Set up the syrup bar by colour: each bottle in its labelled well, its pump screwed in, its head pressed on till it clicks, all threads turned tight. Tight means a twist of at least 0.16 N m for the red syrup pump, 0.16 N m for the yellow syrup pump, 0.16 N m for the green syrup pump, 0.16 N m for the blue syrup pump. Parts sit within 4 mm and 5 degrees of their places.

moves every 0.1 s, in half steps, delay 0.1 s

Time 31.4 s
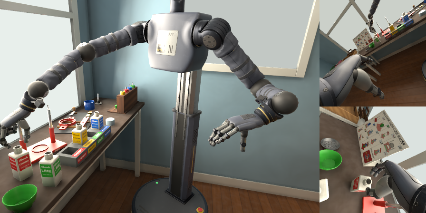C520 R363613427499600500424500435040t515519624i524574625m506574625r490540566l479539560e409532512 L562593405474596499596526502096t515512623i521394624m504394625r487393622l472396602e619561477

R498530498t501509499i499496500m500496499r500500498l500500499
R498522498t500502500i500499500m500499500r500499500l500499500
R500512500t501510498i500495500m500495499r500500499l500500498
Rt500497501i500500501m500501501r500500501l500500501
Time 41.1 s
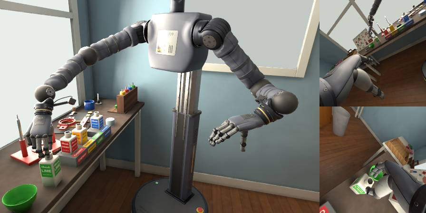C520 R397616418500600500518500402033t516524624i524571625m506572625r490540566l479539559e412537511 L562593405474596499596526502096t515512623i521394624m504394625r487393622l472396602e619561477

Rt499497501i500502501m500501501r500500501l500500501
hold
Ri501504500r500500501l500500501
R500500500
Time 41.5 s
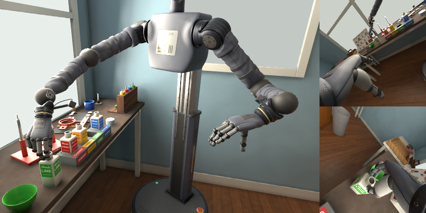C520 R397618418500600500518500402034t515523624i524571626m506571625r490540566l479539560e413538510 L562593405474596499596526502096t515512623i521394624m504394625r487393622l472396602e619561477

Rt500506500i500494500m500495500
Ri500490500
Rt500507500i500493500m500494500
Rt500506500i500495500m500494500
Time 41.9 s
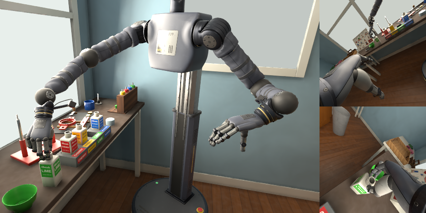C520 R397618418500600500518500402024t515527625i524565626m506567626r490540566l479539560e413538510 L562593405474596499596526502096t515512623i521394624m504394625r487393622l472396602e619561477

Rt501504499i499498499m500499499
Rt501509497i499494498m500497498r500500498l500500498
Rt502515495i498492497m500495497r500500497
Rt502516495i499491497r500500497l501500497
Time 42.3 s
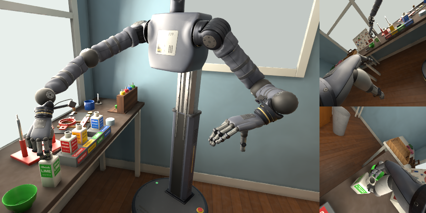C520 R397618418500600500518500402020t515529624i524565625m506565624r490540564l479539558e413538510 L562593405474596499596526502096t515512623i521394624m504394625r487393622l472396602e619561477

R500492500i499491498m500494498r500500497
R500480500r500500497l501501497
R498464500i498490498r500500497
R500450500t502514496i498490497r500500497l500500498
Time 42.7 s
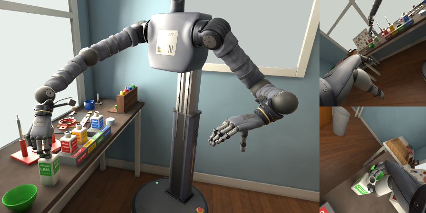C520 R397614418500600500518500402020t515530624i524564626m507565625r490540561l479540555e410535512 L562593405474596499596526502096t515512623i521394624m504394625r487393622l472396602e619561477

R500450502r500500497l500500498
R500460502
R500476500
Rr500501498l500501498
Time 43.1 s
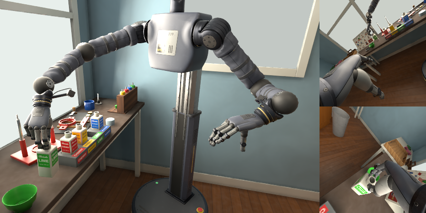C520 R397605418499600500518500402020t515530624i524564626m507564625r490540558l479540553e407530514 L562593405474596499596526502096t515512623i521394624m504394625r487393622l472396602e619561477

hold
hold
R501480510r499502499l500501499e485478511
R502458520500502500500
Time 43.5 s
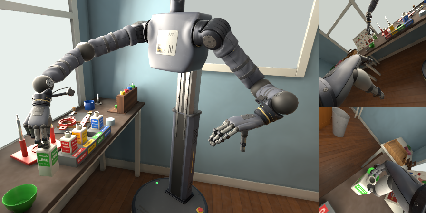C520 R397604419500600500518500402020t515530624i524564626m507564625r490541556l478541551e406529515 L562593405474596499596526502096t515512623i521394624m504394625r487393622l472396602e619561477

R503430536500504500500t502516495
R507414554500506498500t502514496r500501500
R508406570500506498500t502516495i498490497
R511410583500506496500t502518495i498489497m499493498e462434592
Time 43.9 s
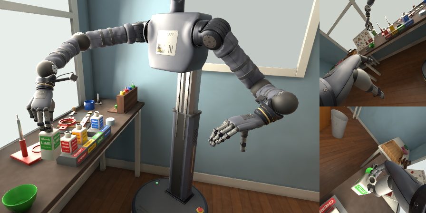C520 R398587429500600500514500401020t515530624i524564626m507564625r490543556l478542551e396516529 L562593405474596499596526502096t515512623i521394624m504394625r487393622l472396602e619561477

R512422595500506496500t503520493i498488496m499492497e471440601
R513436605500506498500t503521493i498487496 Le500502500
R516452615502506498500m500492497e488468617
R517466621502506496500e499478623
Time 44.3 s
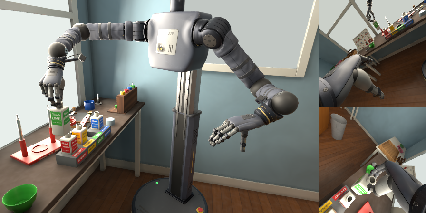C520 R402573452501600499510499400019t515530624i524564626m506564625r490543556l478542551e391506553 L562593405474596499596526502096t515512623i521394624m504394625r487393622l472396602e619561477

R515476621500506496500e509486624
R515490625500506498500e521496625
R515502625502506498500
R517514621502506498500
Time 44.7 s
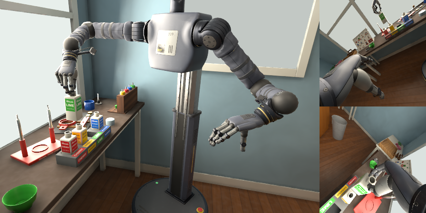C520 R405570478503600498505498400019t515530624i524564626m506564625r490543556l478542551e396504580 L562593405474596499596526502096t515512623i521394624m504394625r487393622l472396602e619561477

R514532609502506498500
R512546591500504498500
R510554563500502498500t502517495i498488496m500494498
R506558542t502514496i498490497m500495499
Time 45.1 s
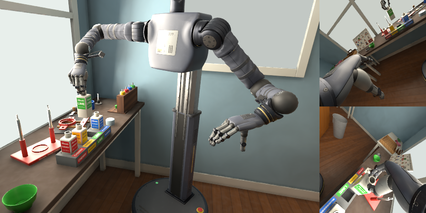C520 R408579498504600497501497400019t515530624i524564626m506564625r490543556l478542551e404506598 L562593405474596499596526502096t515512623i521394624m504394625r487393622l472396602e619561477

R502562526
R499566516m500495498
R501568510
R501566506
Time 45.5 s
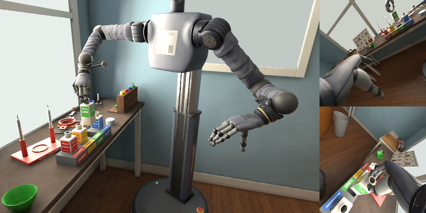C520 R408595502504600498501498400020t515530624i524564626m506564625r490543556l478542551e404508597 L562593405474596499596526502096t515512623i521394624m504394625r487393622l472396602e619561477

R500556502t502515496
R502544500t502514496
R500524500
R500508500
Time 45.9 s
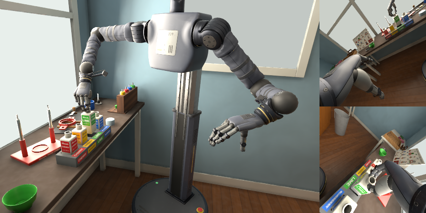C520 R408602502504600498501498400020t514530624i524564626m506564625r490543556l478542551e402511594 L562593405474597499596526502096t515512623i521394624m504394625r487393622l472396602e619561477

R500500500
hold
hold
hold
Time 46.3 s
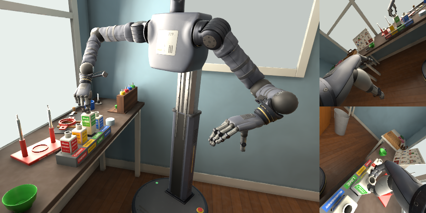C520 R408603502504600498501498400020t514530624i524564626m506564625r490543556l478542551e402511593 L562593405474596499596526502096t515512623i521394624m504394625r487393622l472396602e619561477

R500506498
R498516498
R498522500e493502487
R500526500e493504485
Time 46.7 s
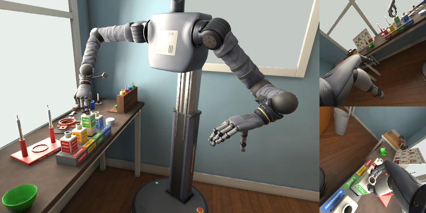C520 R408606502504600498501498400020t514530624i524564626m506564625r490543556l478542551e401512592 L562593405474596499596526502096t515512623i521394624m504394625r487393622l472396602e619561477

R500536498e492514481
R500546500500502500500e494524480
R500540502e494518482
R500528502e497514488
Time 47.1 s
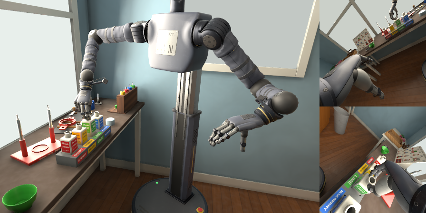C520 R408614502504600498500498400020t514530624i524564626m506564625r490543556l478542551e399515588 L562593405474596499596526502096t515512623i521394624m504394625r487393622l472396602e619561477

R500512500
R500504500
hold
hold
Rt501507498i499495498m500498499
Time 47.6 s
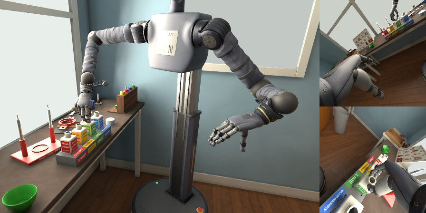C520 R408616502504600498500498400020t514529624i524564625m506564625r490543556l478542551e399516587 L562593405474596499596526502096t515512623i521394624m504394625r487393622l472396602e619561477

Rt501500500i500499500m500499500
Rt500499500i500502500m500501500
Rt500498500i500503500m500503500
Rt500497500i500504500m500504500
Rt500492500i500508500m500508500r500499502l500499501
Rt500485500i500515500m500516500r500498504l501498505
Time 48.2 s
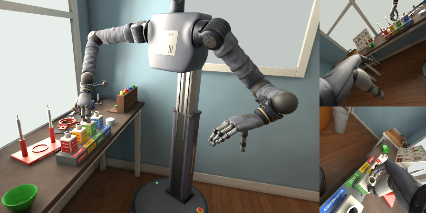C520 R408616502504600498501498400027t515526624i524568626m506568625r490543556l478542551e399516587 L562593405474596499596526502096t515512623i521394624m504394625r487393622l472396602e619561477

Rt500486500i500513500r500499503l500499504
Rm500509500r500499506l501498504
Rr500499505l500499504
Rl501499504
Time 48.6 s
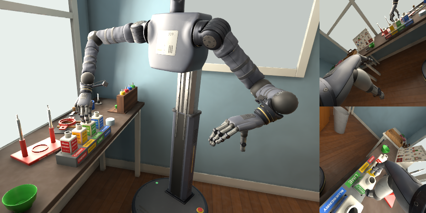C520 R408616502504600498500498400056t514512624i524582626m506582625r490541562l478539556e399516587 L562593405474596499596526502096t515512623i521394624m504394625r487393622l472396602e619561477

Rr500500502
Rr500500502
Rl500500501
hold
Re507512509
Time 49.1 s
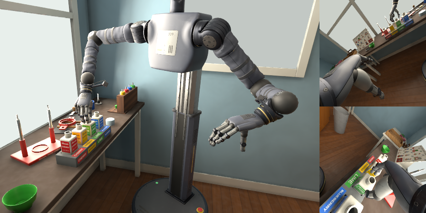C520 R408616502504600498501498400057t514511624i524582626m506583625r490540566l479539559e399516587 L562593405474596499596526502096t515512623i521394624m504394625r487393622l472396602e619561477

Re512518519
Re512518517
Re509516511
Re511518513
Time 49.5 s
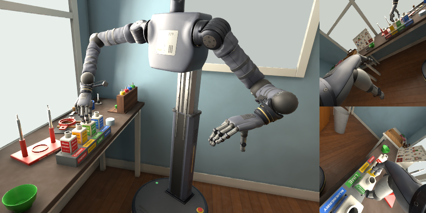C520 R408616502504600498501498400057t514511624i524582626m506583625r490540566l479539559e402520590 L562593405474596499596526502096t515512623i521394624m504394625r487393622l472396602e619561477

Re511518513
Re511518513
Re513522513
Re513518515
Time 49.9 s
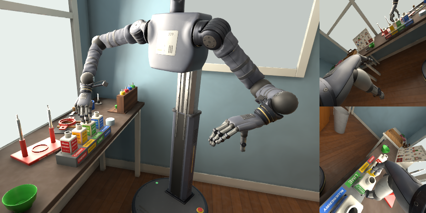C520 R408616502504600498500498400057t514511624i524582626m506583625r490540566l479539559e404524593 L562593405474596499596526502096t515512623i521394624m504394625r487393622l472396602e619561477

Re513518513
Re515522513
Re517526513
Re517526513
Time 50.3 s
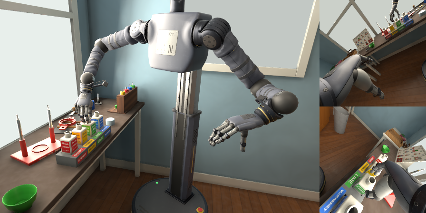C520 R408616502504600498500498400057t514511624i524582626m506583625r490540566l479539559e407529596 L562593405474596499596526502096t515512623i521394624m504394625r487393622l472396602e619561477

Re519526512
Re521528512
Re525534512
Re527536514
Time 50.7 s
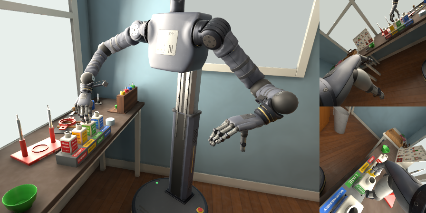C520 R408616502504600498501498400057t514511624i524582626m506583625r490540566l479539559e412535599 L562593405474596499596526502096t515512623i521394624m504394625r487393622l472396602e619561477

Re531540511
Re537546511
Re541550508
Re545554504
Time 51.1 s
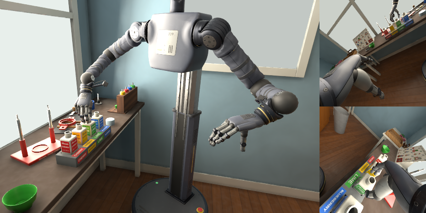C520 R408616502504600498500498400057t514511624i524582626m506583625r490540566l479539559e420545601 L562593405474596499596526502096t515512623i521394624m504394625r487393622l472396602e619561477

Re550558500
Re556560495
Re559562489
Re563564482
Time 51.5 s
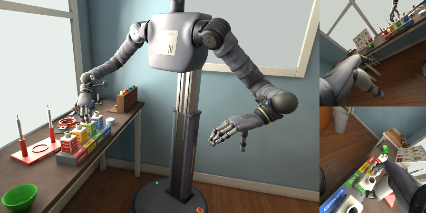C520 R408616502504600498500498400057t514511624i524582626m506583625r490540566l479539559e432558600 L562593405474597499596526502096t515512623i521394624m504394625r487393622l472396602e619561477

Re564562474
R500494498e556552473
R500476500e529526483
R501456506
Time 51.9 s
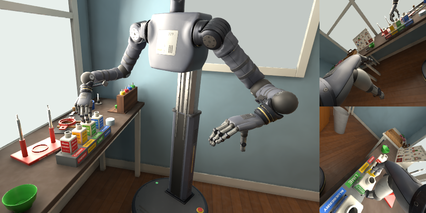C520 R408614502504600498500498400057t514511624i524582626m506583625r490540566l479539559e442568596 L562593405474596499596526502096t515512623i521394624m504394625r487393622l472396602e619561477

R507442532500508500500
R514442563500516500500
R523460596500526502500e573466580
R527480618502534502500e610466585
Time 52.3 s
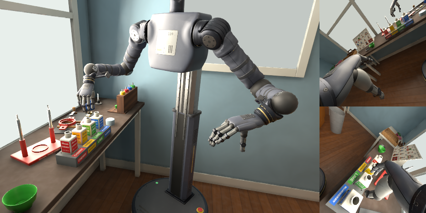C520 R411602518503600497486498401057t514511624i524582626m506583625r490540566l479539559e450562607 L562593405474597499596526502096t515512623i521394624m504394625r487393622l472396602e619561477

R527488626502534500500e625458577
R527490626502530500500e628450563
R525490624502530500500e640458540
R523490626502530500500e655482500
